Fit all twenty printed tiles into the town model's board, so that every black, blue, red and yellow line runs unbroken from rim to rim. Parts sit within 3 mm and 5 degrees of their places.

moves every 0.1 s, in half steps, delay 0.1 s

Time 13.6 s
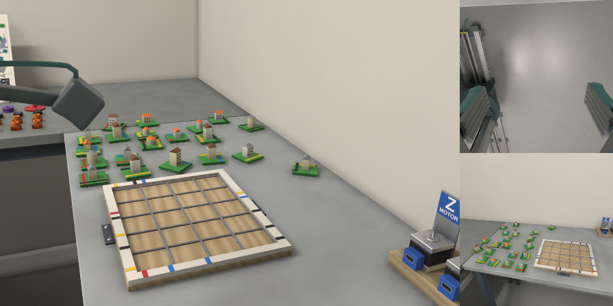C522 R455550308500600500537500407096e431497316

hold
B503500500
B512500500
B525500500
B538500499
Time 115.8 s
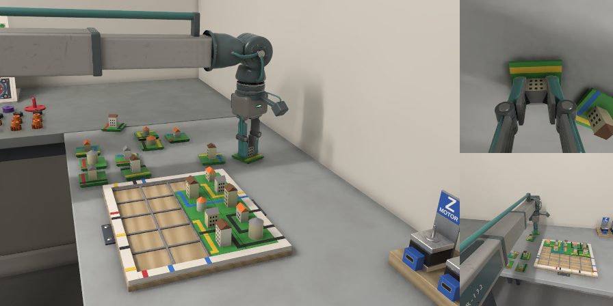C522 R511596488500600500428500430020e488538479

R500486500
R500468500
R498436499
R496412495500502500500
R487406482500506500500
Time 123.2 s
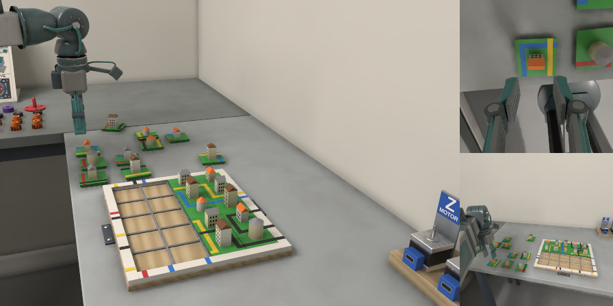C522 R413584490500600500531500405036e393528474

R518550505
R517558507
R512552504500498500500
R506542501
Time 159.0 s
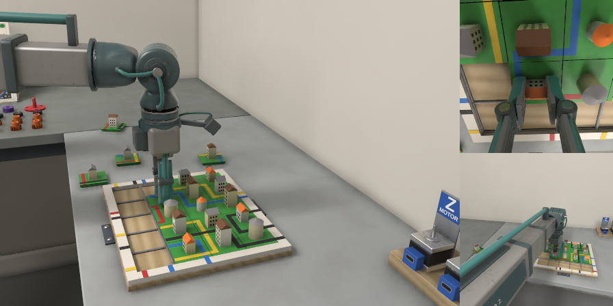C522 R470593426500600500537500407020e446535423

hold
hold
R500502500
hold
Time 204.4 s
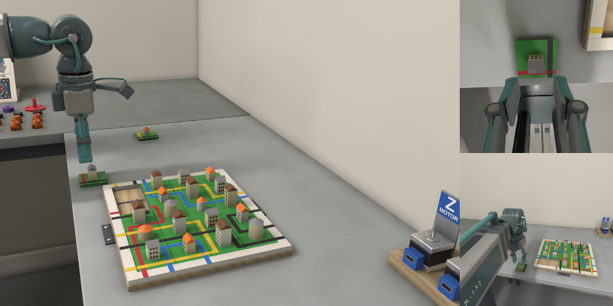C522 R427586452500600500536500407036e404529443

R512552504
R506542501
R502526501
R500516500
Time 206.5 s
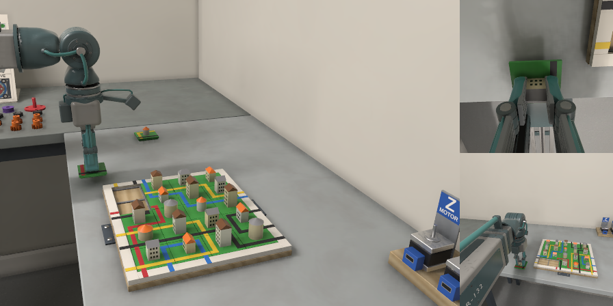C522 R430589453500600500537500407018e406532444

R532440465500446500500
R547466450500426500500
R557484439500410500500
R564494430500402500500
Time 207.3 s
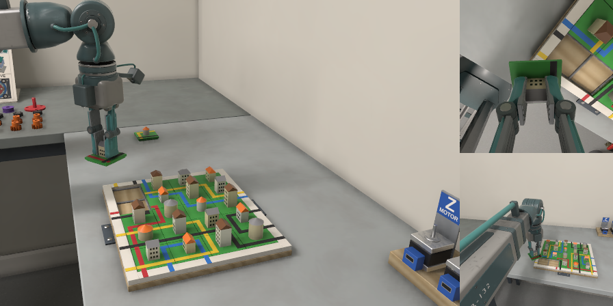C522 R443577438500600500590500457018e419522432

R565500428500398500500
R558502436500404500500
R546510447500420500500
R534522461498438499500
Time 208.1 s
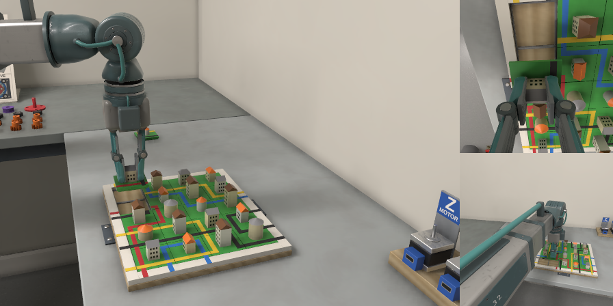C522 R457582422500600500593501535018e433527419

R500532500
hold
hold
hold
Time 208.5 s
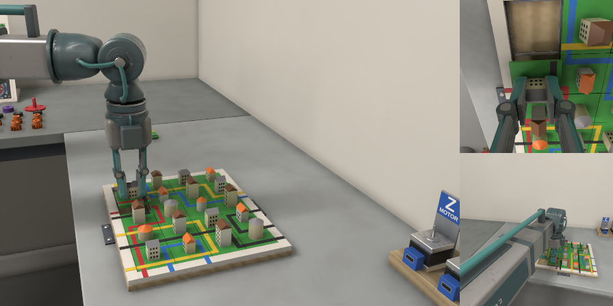C522 R457589421500600500593500537018e433532419

hold
R500508500
R500514500
R500518500
R500518500
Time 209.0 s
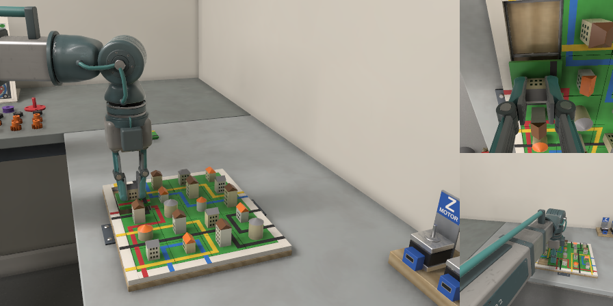C522 R457590421500600500593500537018e433533419

hold
R503508499
R503508499
R501510498
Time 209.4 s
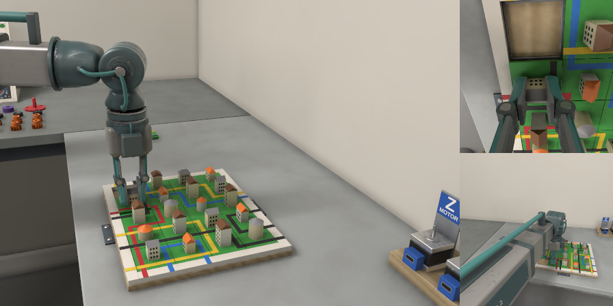C522 R457592421500600500593500537018e433535419

hold
hold
hold
R500502500500500500518
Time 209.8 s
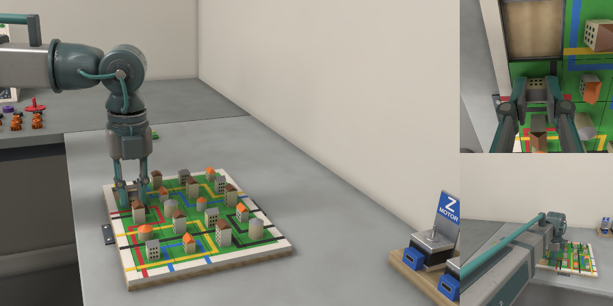C522 R457593421500600500593500537018e433535418

hold
hold
hold
hold
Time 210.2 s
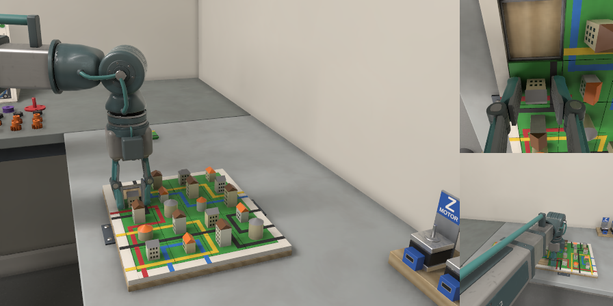C522 R457594421500600500593500537036e433536418

hold
R500492500
R500480500
R500458500
R499436502
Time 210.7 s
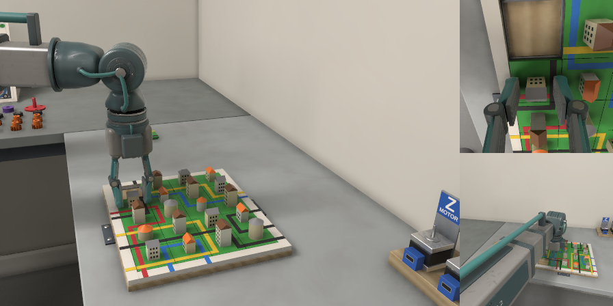C522 R457592421500600500593500537036e433535418

R497430514500508500500
R492442537500518500500
R487464568500532500500
R484484600500546500500
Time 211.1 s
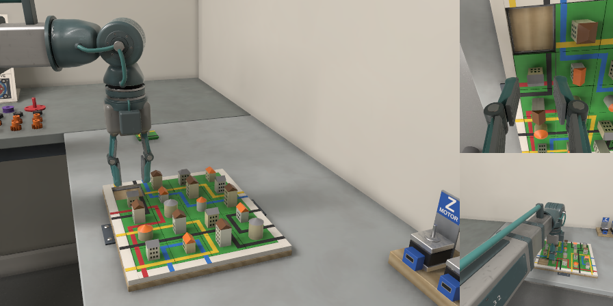C522 R457582424500600500595500532036e432527420

R479494627500558500500
R475498643500564500500
R472500652500568500500
R473500655500568500500
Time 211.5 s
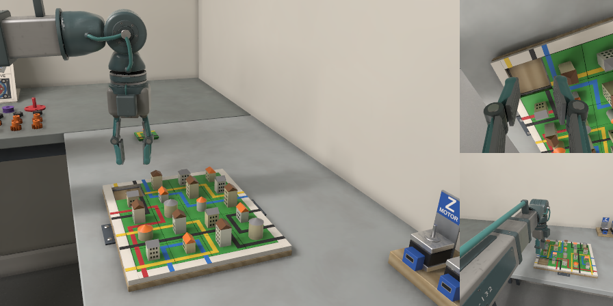C522 R454581443500600499600500503036e430525434

R472500657502570501500
R472500657502570501500
R472500657502570501500
R471500659502570501500
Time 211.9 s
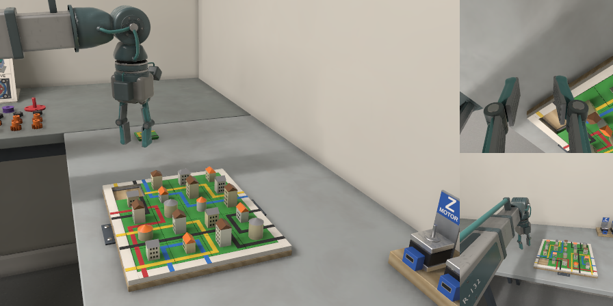C522 R450581467500600499595500468036e428525454

R473500660503570499500
R472500657501570498500
R472500657500568500500
R473500655500568500500
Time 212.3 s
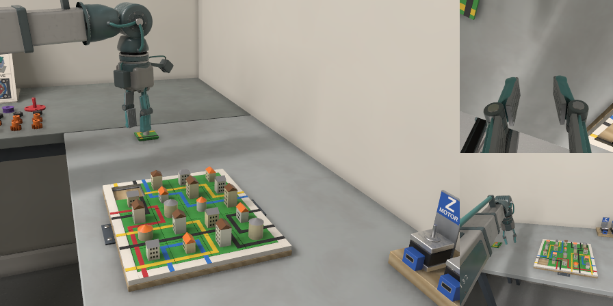C522 R447581491500600499577499436036e426525475

R475500647502566501500
R477502630502560501500
R481508601502550501500
R487518568502534501500
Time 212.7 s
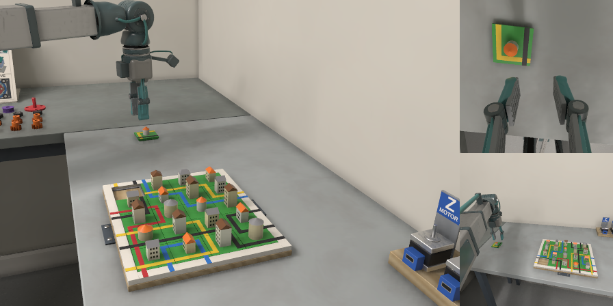C522 R443581513500600499551499414036e424525495

R493520539502520501500
hold
R498508508
hold
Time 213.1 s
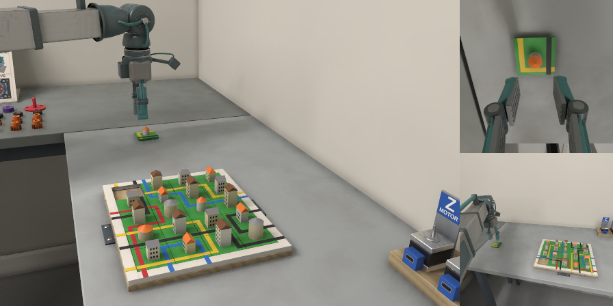C522 R442584520500600500540500409036e424527503

hold
hold
R508516502
R513532505
R517550507
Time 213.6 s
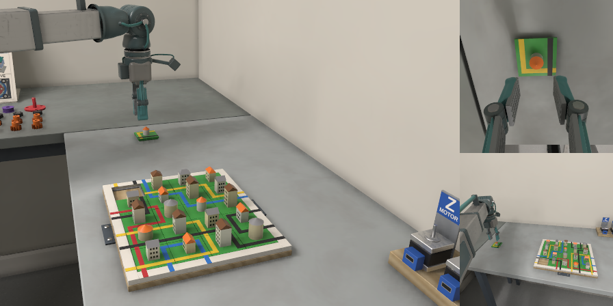C522 R442585520499600500540500408036e424528503

R516558508
R511554506
R507542504
R504526502
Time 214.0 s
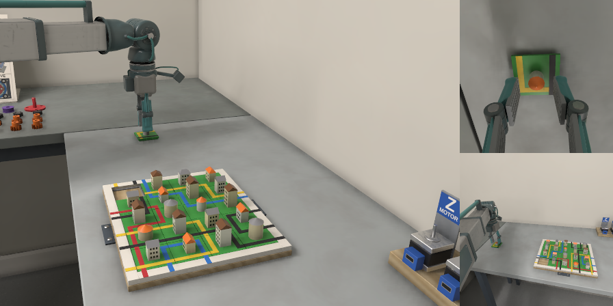C522 R445593521499600500540500409036e426535504

R500516500
R500508500
hold
hold
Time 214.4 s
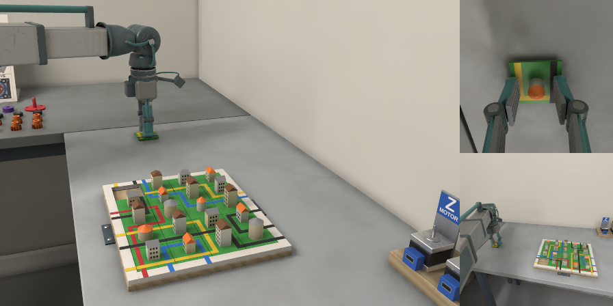C522 R445596521499600500540500409036e426538504

R500500500500502500464
hold
hold
hold
hold
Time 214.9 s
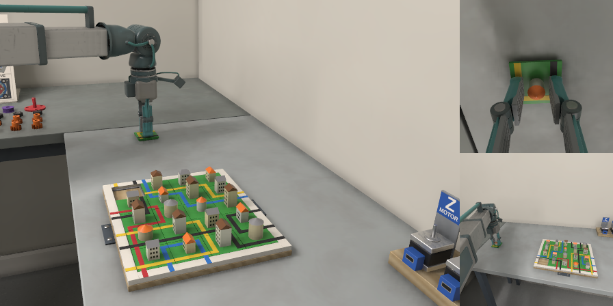C522 R445596521499600500540500408021e426538504

hold
hold
hold
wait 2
R500486500
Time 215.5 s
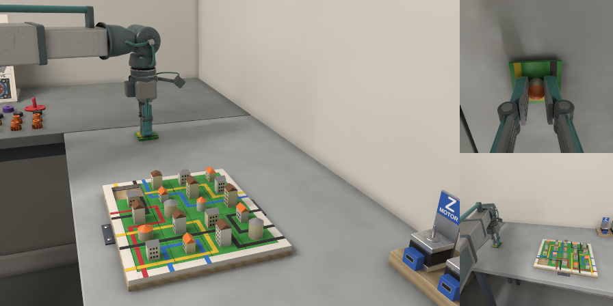C522 R445596521499600500540500408016e426538504

R500470500
R501438498500498500500
R500414496500496500500
R501408480500488500500
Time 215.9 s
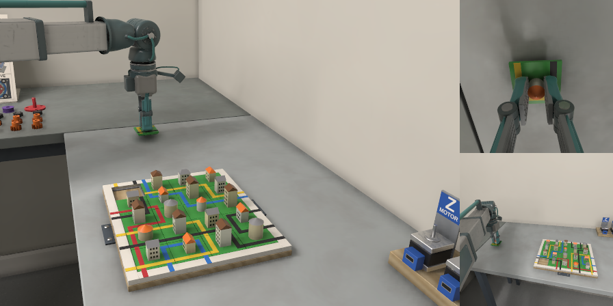C522 R445591521499600500540500408016e426535504

R503416459500478500500
R507442427500460500500
R510466399500446500500
R512484373498436499500
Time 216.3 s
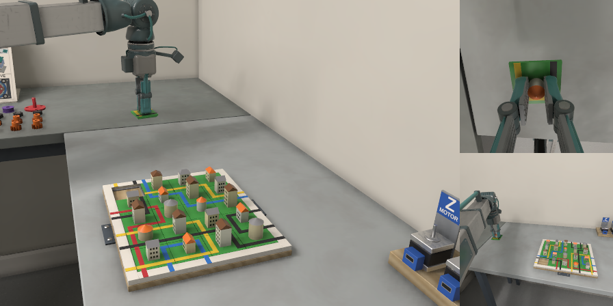C522 R445578514500600500551501414016e426523500

R514496361498430499500
R514500352498428499500
R515500350500426500500
R516500348500424500500
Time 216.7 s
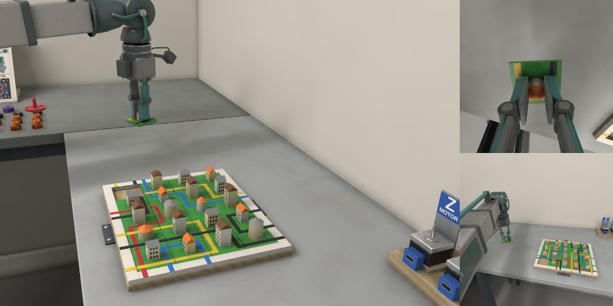C522 R447577493500600500579500438016e427522482

R516500348500424500500
R514500347498424499500
R514500347498424499500
R514500347498424499500
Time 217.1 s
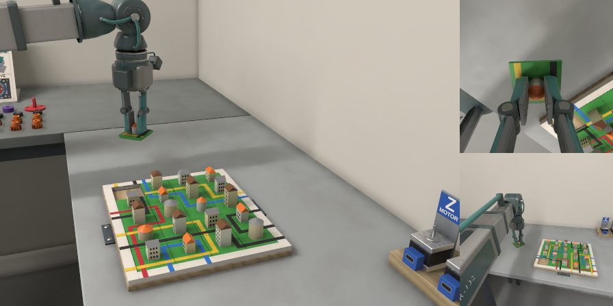C522 R449577470500600500596501473016e427522462

R515500350498426499500
R514500356500428500500
R512502369500432500500
R511510393500442500500
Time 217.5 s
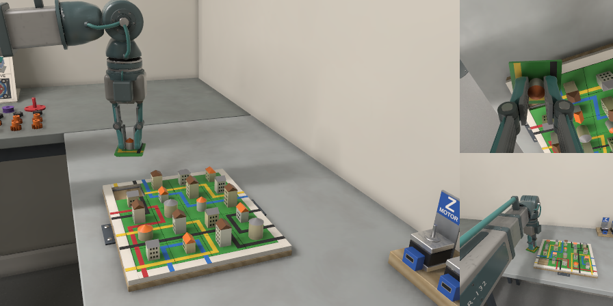C522 R451577447500600500599500512016e427522442

R508522421498454499500
R505542451498470499500
R502560474
R501562489
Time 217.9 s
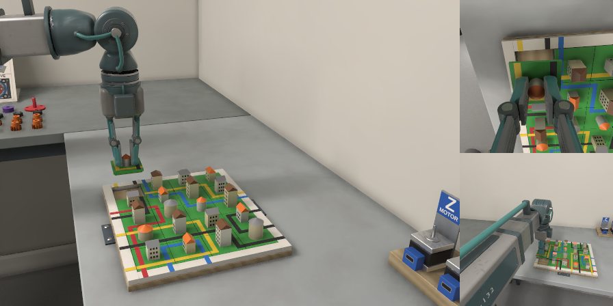C522 R452581435500600500594500535016e428524430

R499552497
R500534500
hold
hold
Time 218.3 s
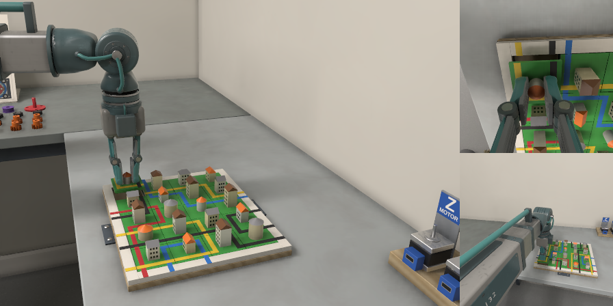C522 R452589434500600500593500537016e428531429

hold
hold
R500506500
R498514499
R498518499
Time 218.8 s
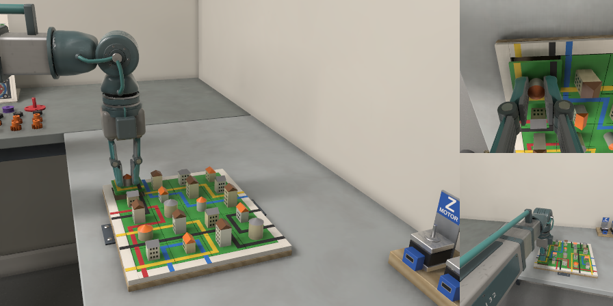C522 R452590434500600500593500537016e428532429

R500518500
R503512499
R504508500
R503508499
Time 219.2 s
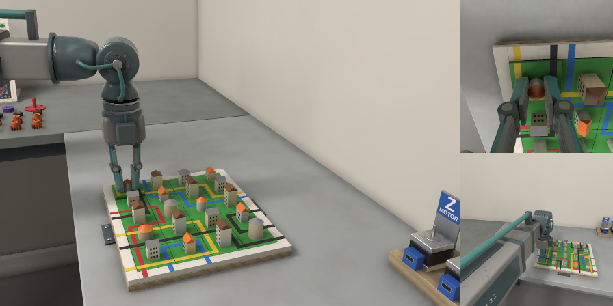C522 R452592434500600500593500537016e428534429

R500510500
hold
hold
hold
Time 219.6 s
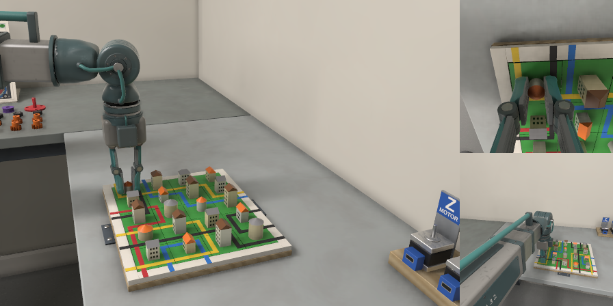C522 R452593434500600500593500537016e428535429

hold
R500502500500500500520
hold
hold
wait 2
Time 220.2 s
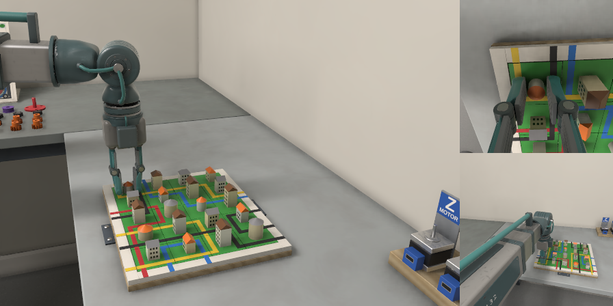C522 R452594434500600500593500537028e428536429

hold
R500492500
R500480500
R500452500
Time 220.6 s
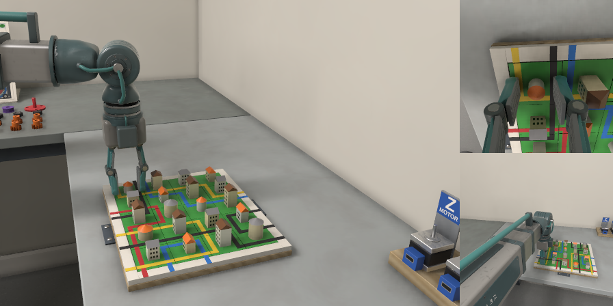C522 R452593434500600500593500537036e428536429

R500420500
R500392500
R498376499
R498384499
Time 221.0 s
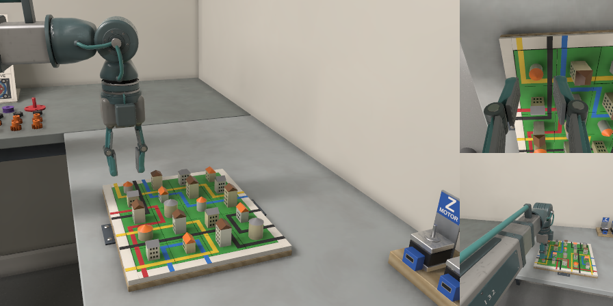C522 R452581434500600500593500537036e428527429

R498406499
R500438500
R500466500
hold
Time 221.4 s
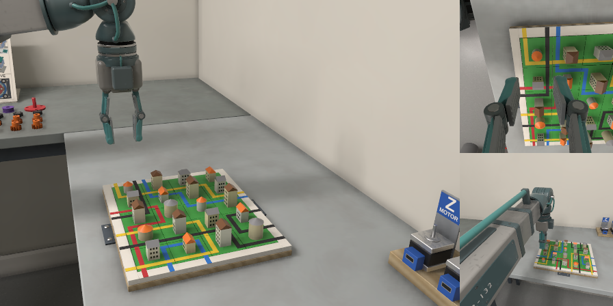C522 R452567434500600500593500537036e428515429

hold
hold
hold
hold
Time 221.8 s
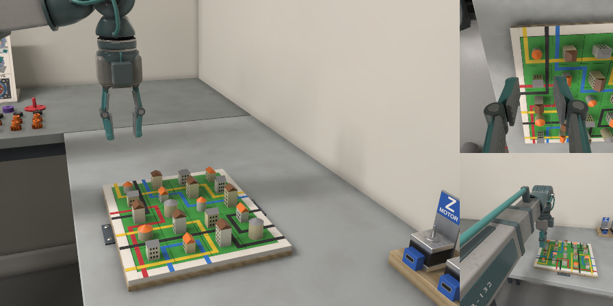C522 R452566434500600500593500537036e428513429

hold
hold
hold
hold
